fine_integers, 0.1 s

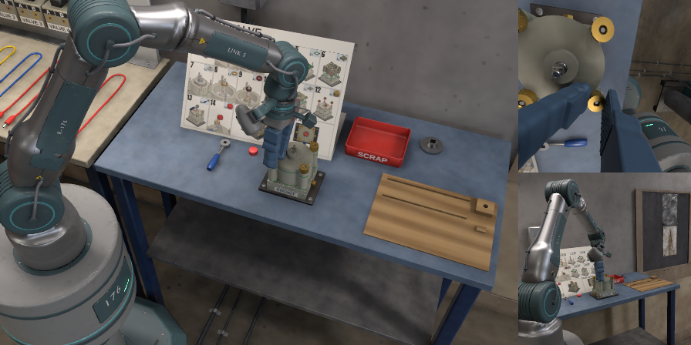R 439 324 111, -4 -20 -98, -20 -96 21, 19. Base. Camera 730 -507 1055, -24 62 -75, 94 35 -1
43939,32359,11148,29180,-2973,-299,1876,0,0,0

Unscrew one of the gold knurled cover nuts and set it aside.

44349,32520,11116,29003,4440,464,0,-8,-5,0
